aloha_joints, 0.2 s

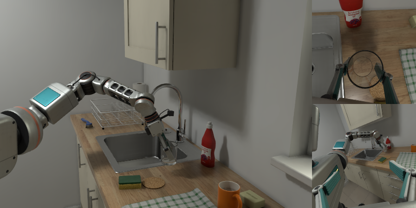R joints 52 45 -2 142 -84 75 -18, 336 -106 1219, 5 99 -15, 100 -6 -7, 144. L joints -26 126 23 88 -96 68 27, 656 580 1012, 39 19 -90, 44 -90 0, 74. Torso joints 224. Camera 1118 -639 1562, -39 89 -24, 92 40 0
[-0.462, 2.201, 0.410, 1.540, -1.683, 1.183, 0.476, 0.52, 0.916, 0.781, -0.036, 2.482, -1.474, 1.315, -0.311, 1.00, 0.224]

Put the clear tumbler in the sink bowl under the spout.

[-0.404, 2.175, 0.357, 1.573, -1.725, 1.211, 0.543, 0.45, 0.916, 0.781, -0.035, 2.483, -1.474, 1.315, -0.310, 1.00, 0.224]
